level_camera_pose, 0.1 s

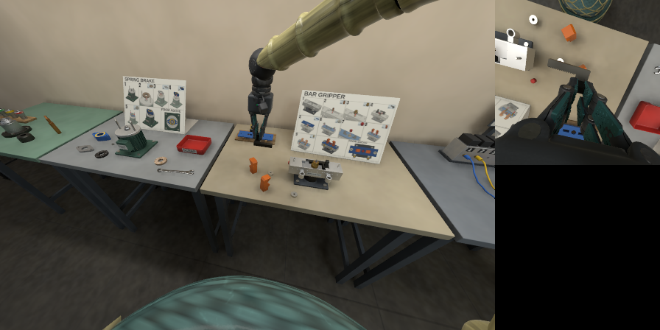R 44 339 570, -1 100 -4, -97 0 24, 11. Base. Camera 533, 0 67 74, 100 0 0
R511585392499600496403500524011 B500500500

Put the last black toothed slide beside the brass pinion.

R525585389499600494403500523000
